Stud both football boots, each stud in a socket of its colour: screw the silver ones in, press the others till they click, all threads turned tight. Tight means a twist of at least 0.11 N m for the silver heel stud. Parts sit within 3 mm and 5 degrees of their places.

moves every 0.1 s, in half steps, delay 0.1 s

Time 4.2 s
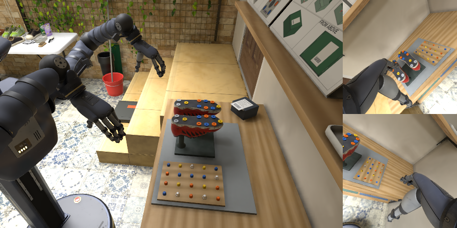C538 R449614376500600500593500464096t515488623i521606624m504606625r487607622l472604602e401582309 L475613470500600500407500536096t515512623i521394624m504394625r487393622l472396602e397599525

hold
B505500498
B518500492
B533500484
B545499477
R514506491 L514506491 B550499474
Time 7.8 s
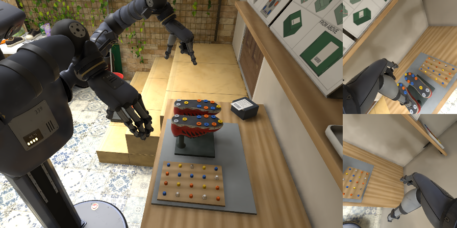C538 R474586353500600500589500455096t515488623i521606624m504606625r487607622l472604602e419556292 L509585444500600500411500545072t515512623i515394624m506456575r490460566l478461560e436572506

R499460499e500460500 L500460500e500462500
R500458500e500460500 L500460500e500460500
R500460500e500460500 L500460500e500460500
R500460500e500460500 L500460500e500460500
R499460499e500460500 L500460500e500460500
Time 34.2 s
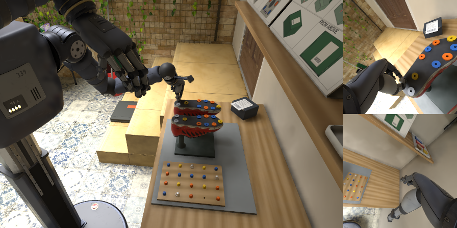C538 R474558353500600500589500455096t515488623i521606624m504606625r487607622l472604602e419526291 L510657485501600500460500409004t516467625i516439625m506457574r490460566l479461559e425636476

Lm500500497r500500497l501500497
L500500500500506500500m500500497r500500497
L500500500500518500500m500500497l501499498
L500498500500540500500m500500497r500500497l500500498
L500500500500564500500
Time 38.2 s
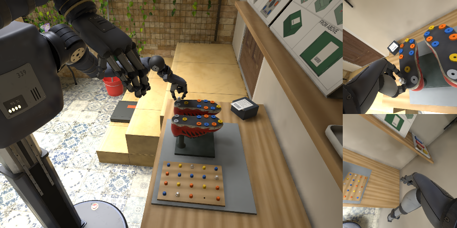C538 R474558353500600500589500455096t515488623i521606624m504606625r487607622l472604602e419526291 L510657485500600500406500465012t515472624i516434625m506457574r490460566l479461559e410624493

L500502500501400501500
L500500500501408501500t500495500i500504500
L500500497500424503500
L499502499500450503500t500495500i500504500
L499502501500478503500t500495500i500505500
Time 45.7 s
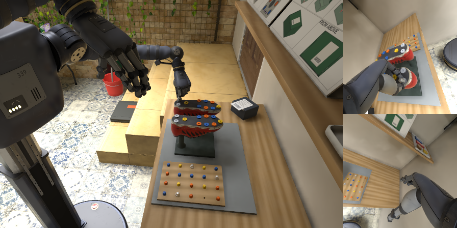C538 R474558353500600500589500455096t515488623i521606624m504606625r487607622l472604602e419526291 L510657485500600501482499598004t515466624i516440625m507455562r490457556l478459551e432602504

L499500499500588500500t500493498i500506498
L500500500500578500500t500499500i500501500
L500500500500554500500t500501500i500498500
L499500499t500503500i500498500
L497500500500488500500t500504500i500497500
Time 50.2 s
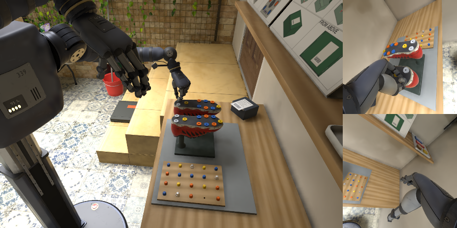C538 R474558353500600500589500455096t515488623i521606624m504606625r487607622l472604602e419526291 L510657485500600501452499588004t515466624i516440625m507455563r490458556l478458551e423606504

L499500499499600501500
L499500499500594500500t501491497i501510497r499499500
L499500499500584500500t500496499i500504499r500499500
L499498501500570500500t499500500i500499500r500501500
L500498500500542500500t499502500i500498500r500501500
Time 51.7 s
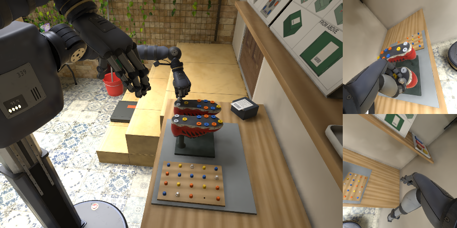C538 R474558353500600500589500455096t515488623i521606624m504606625r487607622l472604602e419526291 L510658485500600501453499589011t515472624i515434625m507458570r490460564l479460558e424604505

L500500500500400500500m500500502e433546477
L500500497500402500500m500499502l500501501e451574456
L503500497499402499500
L501500499500402500500e488562452
L501500499500400500500
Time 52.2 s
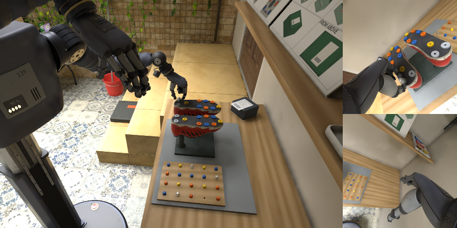C538 R474558353500600500589500455096t515488623i521606624m504606625r487607622l472604602e419526291 L510657485500600500401500515011t515472624i515434626m507457574r490460566l478461559e408617498

L501500499500398500500l501500500
L501502499501398501500
L501502499501402501500t500495500i501506500
L501500499501418501500
L500500500500440503500i501506500
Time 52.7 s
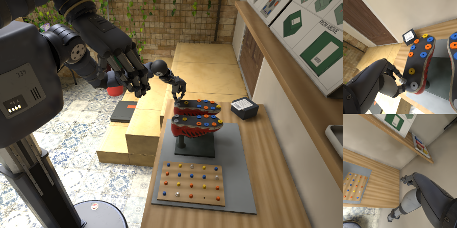C538 R474558353500600500589500455096t515488623i521606624m504606625r487607622l472604602e419526291 L510657485502600500430501429010t515471624i515436626m507457574r490460566l479461560e416633482

L499502499500470503500t500501500i500506500
Lt501497499i501505499
Lt501492498i501508497m500500498r500500498l500500498
Lt501489497i502512495m500500497r500500497
Lm500500497r500500497l501500497
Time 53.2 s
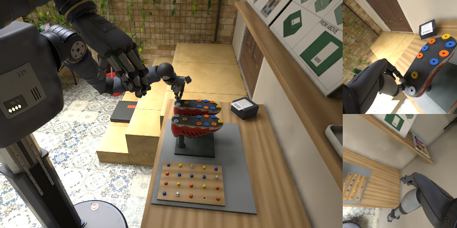C538 R474558353500600500589500455096t515488623i521606624m504606625r487607622l472604602e419526291 L510657485501600500452501412004t515467624i516440626m507457573r490460565l479461559e423636477

L499500499500506500500t501489497i502512496m500500497r500500497
L499500499500518500500m500500497r500500497l501499497
L499500499500540500500m500500497r500500497e469482532
L499500499500564500500m500500497r500500497l500500498
L499500499499584501500m500500497r500499497l500500498
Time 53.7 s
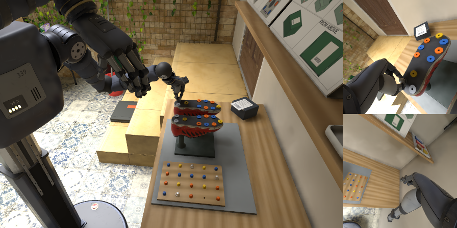C538 R474558353500600500589500455096t515488623i521606624m504606625r487607622l472604602e419526291 L510657485500600500439501421003t515466624i516440626m507456568r490460560l479460555e419634481

L499500499499598501500
L499500499500602500500t500490497m500500497r499499498l500499498
L499500499499602499500
L499500499499600499500
L497500500500598500500m500499499r500499499l500499499
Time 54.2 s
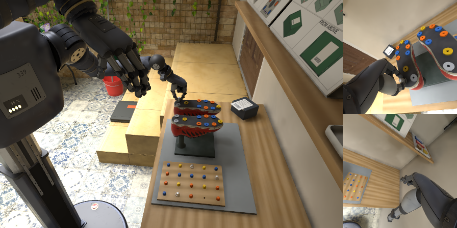C538 R474558353500600500589500455096t515488623i521606624m504606625r487607622l472604602e419526291 L510657485499600500400499498003t514466624i516440626m507456564r490459557l479459552e408620496

L497500500500598500500e537458528
L500502500499600499500
L499500499497602500500
L499500499499602501500
L500502500500602500500
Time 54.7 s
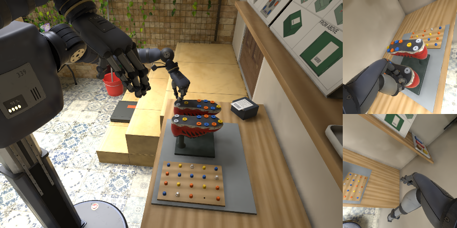C538 R474558353500600500589500455096t515488623i521606624m504606625r487607622l472604602e419526291 L510657485500600500439500579004t514466624i516440626m507455563r490458556l478458551e420608504

L499500499500602500500
L499500499500602500500t503489497r500499499
L500500500500596500500t502492498i501509498r500499500
L499500501500582500500t500497499i500503499
L497500500500566500500t499500500i500499500r500501500
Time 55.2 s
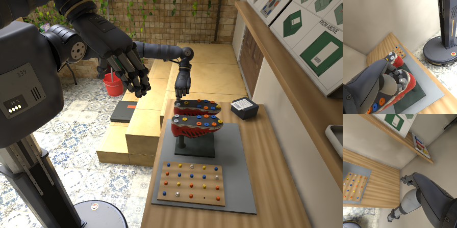C538 R474558353500600500589500455096t515488623i521606624m504606625r487607622l472604602e419526291 L511657485500600500529500596004t515467624i516441626m507455563r490458556l478458551e445598501

L497500500500536500500t499502500i500498500
L500500500500502500500t499503500i500497500
L500500500501468499500t499504500i499496500
L499500499501440499500t500502500
L499500499500422500500t500501500m500500502r500501502l500501503
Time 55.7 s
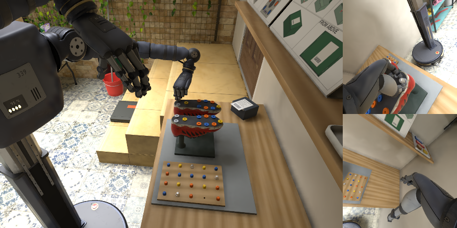C538 R474558353500600500589500455096t515488623i521606624m504606625r487607622l472604602e419526291 L511657485501600500547500588010t514471624i515437626m507455563r490458556l478458551e449597499

L499500499500414500500m499501507r500501506
L500500500500406500500t501501500m499500505r500501505l501502506
L499500501500400500500i500500499m500500503l500501503
L499500501499396499500m500500502r500500502l500500503
L500498500499396499500m500500502r500500502l500500502
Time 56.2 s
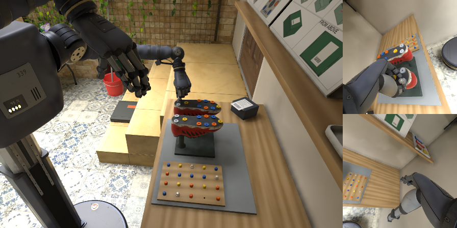C538 R474558353500600500589500455096t515488623i521606624m504606625r487607622l472604602e419526291 L510658485500600501466499594012t515472624i515435626m506456568r490460561l479461556e428603505

L499498499500398500500m500500502r500500502e422532489
L500498497500400500500m500500502r500500502l500500502e439564463
L501500499500400500500m500500502r500500502e457578450
L501500499500398500500m500500502r500500502l501500501
L501500499500398500500m500500502
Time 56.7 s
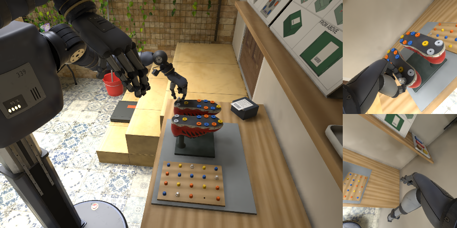C538 R474558353500600500589500455096t515488623i521606624m504606625r487607622l472604602e419526291 L510657485500600500403500526012t515472624i515434625m507456571r490460565l478460559e409617499

L501502499500398500500m500500502e519564440
L501502499500396500500
L503502497501394501500
L503500497501404501500t500495500i500504500
L501500499501420501500
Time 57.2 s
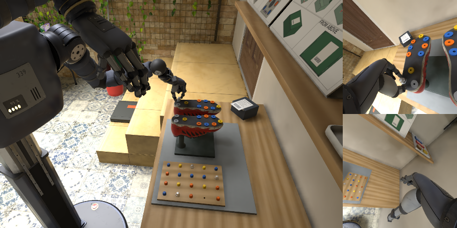C538 R474558353500600500589500455096t515488623i521606624m504606625r487607622l472604602e419526291 L510657485501600499424501435012t515472624i515434625m507456574r490460566l479461560e415633483

L499502499500446503500t500495500i500504500
L499502499500476503500t500496500i501504500
L499500499500494503500t500501500i501504500e510496504
Lt500498499i500502499
Lt501493498i501506498m500500498r500500498l500500499
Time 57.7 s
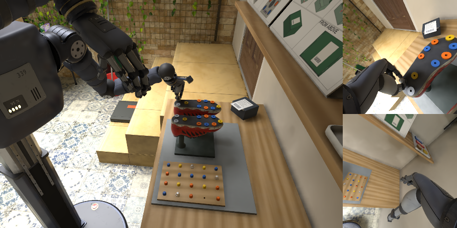C538 R474558353500600500589500455096t515488623i521606624m504606625r487607622l472604602e419526291 L510657485501600500458501409005t515467625i516439626m507456574r490460566l479461560e424637475

Lt501489497i501510497m500500497r500500497l500500497
Lm500500497
Lt501490497i502511497m500500497r500500497l501500497
L500500500500504500500i502511496m500500497r500500497
L500500500500512500500m500500497r500500497l500500498
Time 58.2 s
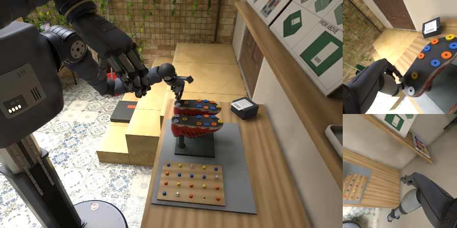C538 R474558353500600500589500455096t515488623i521606624m504606625r487607622l472604602e419526291 L510657485500600500458500409003t515466624i516439625m507456570r490460562l479460556e424637475

L500500500500532500500t501490497m500500497r500500497l500500498
L500500500500554500500
L500500500500574500500m500500497r500499498l500499498
L500500500500590500500
L499500499500596500500m500500497r499499498l500499498
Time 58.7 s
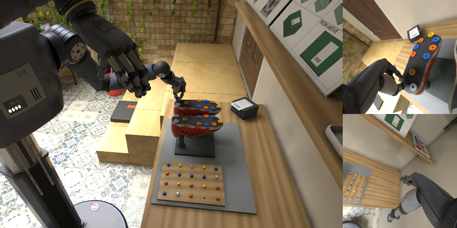C538 R474558353500600500589500455096t515488623i521606624m504606625r487607622l472604602e419526291 L510657485500600500426500432003t515466624i516440625m507456566r491460558l479460553e416633482

L499500499500596500500
L499502499499596499500
L499502499499598499500m500499499r500498499l500499499
L499500499500598500500
L500500500499594501500t501493498i501508498r500499500
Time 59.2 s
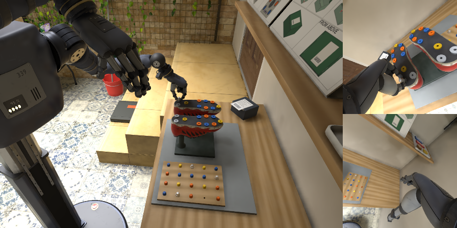C538 R474558353500600500589500455096t515488623i521606624m504606625r487607622l472604602e419526291 L510657485500600501402500517003t515466624i516440625m507456563r490459556l478459551e408617498

L500500500499582501500t500498499i500503499m500501500r500501500l500501500
L500500497499564499500t500501500i500499500l500501501
L500500497499534499500t499502500i500498500r500501500
L499500499500502500500t500503500i500496500
L499500499500470500500t500502500
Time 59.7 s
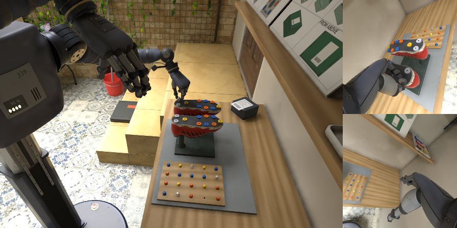C538 R474558353500600500589500455096t515488623i521606624m504606625r487607622l472604602e419526291 L511658485500600500432500573006t515468624i516438625m507456563r490459556l478459551e418609503

L500500500500444500500t500502500i500499500m500500501r500500501
L497500500500424500500t500502500m500501506r500501504l501502502e456524485
L499498499500410500500i500499500r500502504l501502506
L499498499500406500500m499500505r500501506e475546468
L501498499501404499500t500501500m499500502
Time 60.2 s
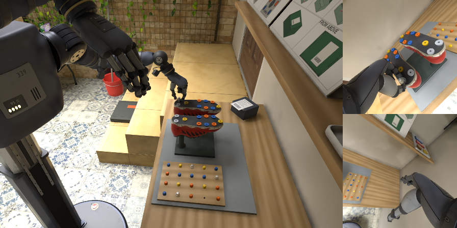C538 R474558353500600500589500455096t515488623i521606624m504606625r487607622l472604602e419526291 L510658485500600500404500526010t515471624i516435625m507457567r490460560l478461554e409614500

L503500500501404499500m500500502r500499503l500500502
L503500500500404500500m500500502r500500502
L500500500500402500500m500500502r500500502l500500502
L500500500500402500500m500500502
L500500500501404501500m500500502
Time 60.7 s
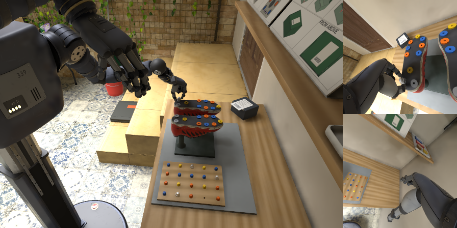C538 R474558353500600500589500455096t515488623i521606624m504606625r487607622l472604602e419526291 L510657485501600500420500440011t515472624i516434625m506457571r490460565l478461559e413630487

L500500500500406503500t500497500i500503500m500499503
L500500500500420503500t500496500
L500502497500438503500i500504500e557508464
L499500499500464503500t500497500i500504500
Lt500497500i500504500
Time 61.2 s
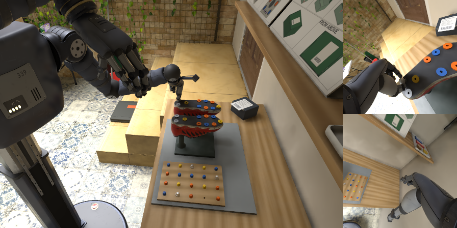C538 R474558353500600500589500455096t515488623i521606624m504606625r487607622l472604602e419526291 L511658485501600500485500401007t515468624i516437625m506456574r490460566l478461560e431637472

Lt500497500i500499500
L499500499500500500500t500499499i500502499
Lt500495498i501507498m500500498r500499499l501500499
L500500500t501491497i502511497m500500497r500500497l501500497
Lt501488496i502514495m500500497
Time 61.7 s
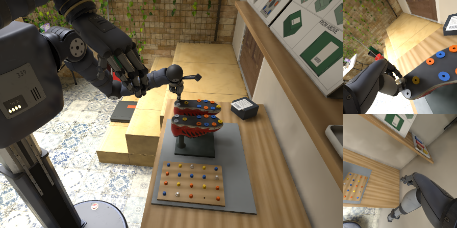C538 R474558353500600500589500455096t515488623i521606624m504606625r487607622l472604602e419526291 L510657485500600500491500400004t515467624i516439625m506456574r490460565l479461560e433637472

L500500500500502500500t502479492i503521491m500500497r500500497l501500497
L500500500500504500500t503475490i504525489m500500497r500500497l501499497
L500500500500506500500m500500497r500500497
L500500500500510500500t503475490m500500497r500500497l500500498
L500500500500530500500m500500497r500499497l500500498
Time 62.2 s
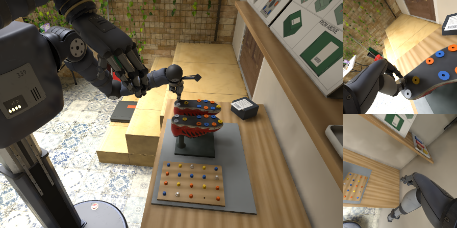C538 R474558353500600500589500455096t515488623i521606624m504606625r487607622l472604602e419526291 L510658485500600500488500401002t515466623i517441625m507456569r491460560l479460555e432637472

L500500500500552500500m500500497l500500498
L500500500500562500500
L500500500500564500500t505475489m500500497r499499499l500499499e446478545
L500500500500564500500
L501500499500562500500
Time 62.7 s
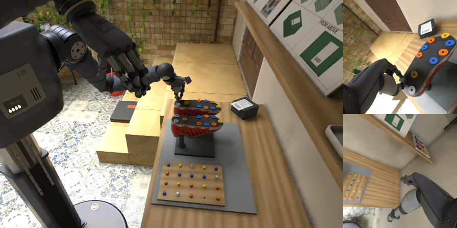C538 R474558353500600500589500455096t515488623i521606624m504606625r487607622l472604602e419526291 L510658485500600500446500416002t514465623i518441625m507456564r490459557l479460552e421634481

L501500499499550499500m500499499r500499499l500499499
L501500499499538499500
L501500499500532500500
L501500499500532500500
L501500499499532499500
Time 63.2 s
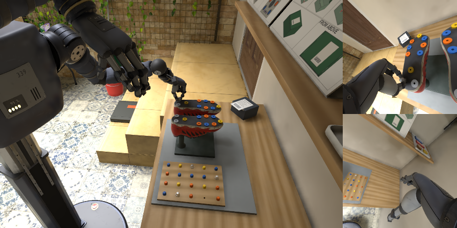C538 R474558353500600500589500455096t515488623i521606624m504606625r487607622l472604602e419526291 L510657486500600500415500448003t518465623i518440625m507455562r490458556l478459551e412628488

L501500499499532499500
L501500499500532500500
L501500499500530500500e491474524
L501500496500530500500t497476490i503525488r500499499
L501500496500532500500
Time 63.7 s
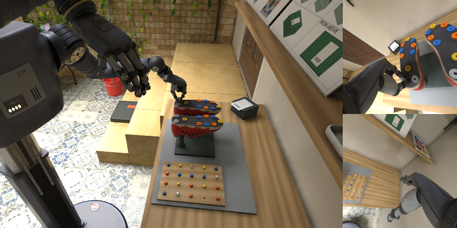C538 R474558353500600500589500455096t515488623i521606624m504606625r487607622l472604602e419526291 L510657486501600500403501475002t521465623i517440625m507455562r490458556l478459551e408623494

L500500497499532501500
L500500497499532501500
L501500496500532500500
L501500496500530500500t494476490
L500500497500520500500
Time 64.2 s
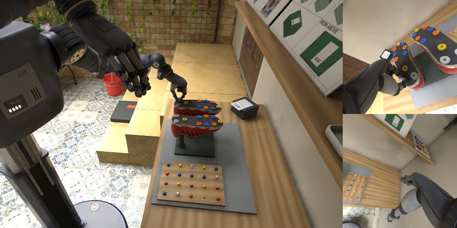C538 R474558353500600500589500455096t515488623i521606624m504606625r487607622l472604602e419526291 L510657486501600500400501505002t523465623i516441625m507455562r490457555l478459551e407617499

Lt492477490i505525488
hold
Lt491477490
Lt494482493i504520492
L500500494499496501500t497494498i501507498
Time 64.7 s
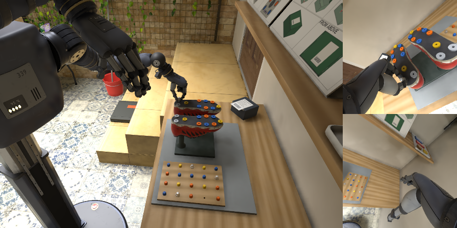C538 R474558353500600500589500455096t515488623i521606624m504606625r487607622l472604602e419526291 L511657486501600501401501513002t523465623i516441625m507455562r490457555l478459551e408615500

L498500493499494501500t500501500i500499500
L498500493499490501500t500502500i499498500
L500500494500482500500t500503500i500497500
L500500497501462501500t500503500
L497500500501442501500m500500501r500500501
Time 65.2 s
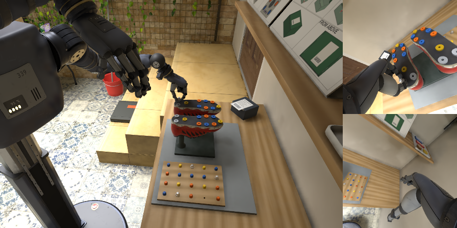C538 R474558353500600500589500455096t515488623i521606624m504606625r487607622l472604602e419526291 L511657485501600500400501501007t523468624i515437625m507455562r490457555l478459551e407617499

L499502501500434500500t497503501i500499500m500500502r500501502l501502503
L501500501500438500500t495503501i500499500m500501507r500502506l500502505
L501498499500460500500t494502500i500499500m500501505r500501504l500501504
Lm500501507r500501507
Lt497501500m500500505l500500502
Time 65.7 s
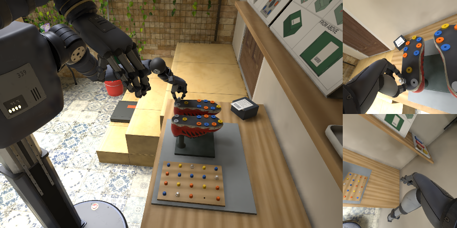C538 R474558353500600500589500455096t515488623i521606624m504606625r487607622l472604602e419526291 L511657485501600500411501455011t517471624i516435625m507456568r490459561l478460555e411626491

Lt498497500i500504500m499500505r500501504l501501504
Lt499496500
Lt500496500i500505500
Lt500497500i500505500
Lt500497500i500501500
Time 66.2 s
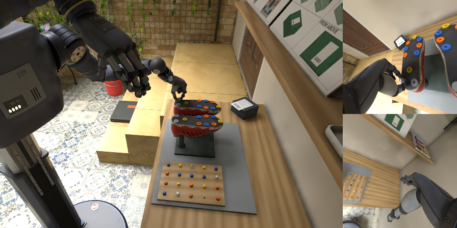C538 R474558353500600500589500455096t515488623i521606624m504606625r487607622l472604602e419526291 L511657485500600500411500455006t515468624i516439626m506457574r490460566l479461559e411626491

Lt500499500i500502499
Lt500495499i501507498m500500499r500500499l500499499
Lt501491497i502511496m500500497r500500497l500500498
Lt501490497i502512496l501500497
Lt501490497i502512496m500500497r500500497l501500497
Lm500500497r500500497
Lm500500497r500500497l500500498
Lm500500497r500500497l500500498
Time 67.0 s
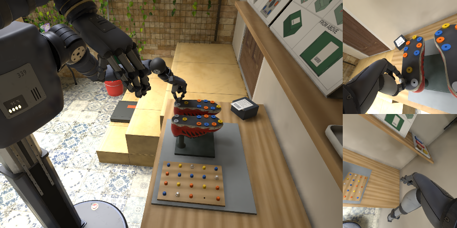C538 R474558353500600500589500455096t515488623i521606624m504606625r487607622l472604602e419526291 L511657485500600500411500455004t515467624i516441625m506456570r491460561l479461555e411626491

Lt501487496i502514496m500500497r500500497l500500498
L499500499500502500500t503478492i504522491m500500497r499499498l500499498
L499502499500504500500t503474489i505527488m500500497
L499502499500504500500t503473489i504528487m500500497r500499499l500499499
L499502499500508500500r500499499l500499499
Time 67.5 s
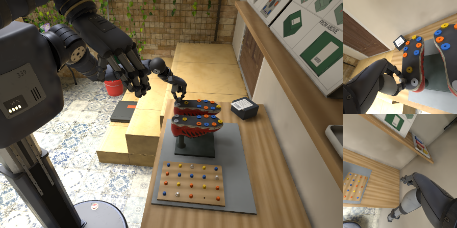C538 R474558353500600500589500455096t515488623i521606624m504606625r487607622l472604602e419526291 L510657485501600500410501457002t516465624i517441626m506456565r490460558l479460552e411626491

L499502499500518500500m500499498
L497500500500526500500r500499499l500499499
L499502501500530500500
L500502500499532501500
L500500500499532501500r499499499
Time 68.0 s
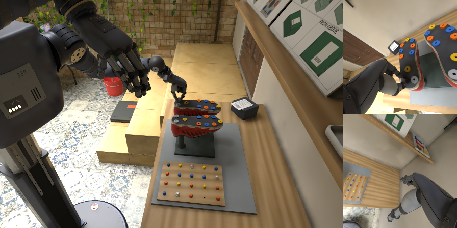C538 R474558353500600500589500455096t515488623i521606624m504606625r487607622l472604602e419526291 L510657485501600500403501476003t518465624i516441626m506455563r490458557l478458551e409623494

L500502500500532500500
L499502499500532500500
L499502499500534500500t497474489r500499500
L500502497500534500500
L500500497500530500500t494475489
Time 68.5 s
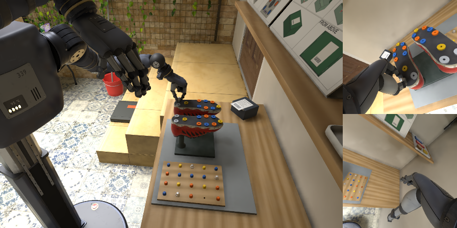C538 R474558353500600500589500455096t515488623i521606624m504606625r487607622l472604602e419526291 L510657486501600500400501506002t522465624i516441626m506455563r490457556l478458551e407617499

L500502497500518500500e503482511
hold
Lt492475489i506529486
L500500497499502501500
Lt491476489
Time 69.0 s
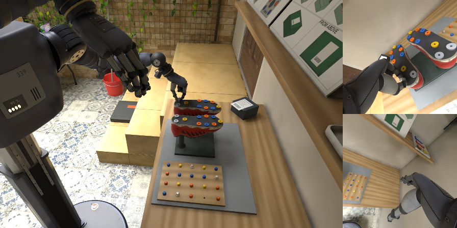C538 R474558353500600500589500455096t515488623i521606624m504606625r487607622l472604602e419526291 L511657486501600501401501516002t522464624i516441626m506455563r490457556l478458551e408613501

hold
L499500496500500500500t494482493i504523491
L499500496500488500500t497493498i501508498
L498498493500476500500t500501500i499500500
L499496496500470500500t501502500i497499499
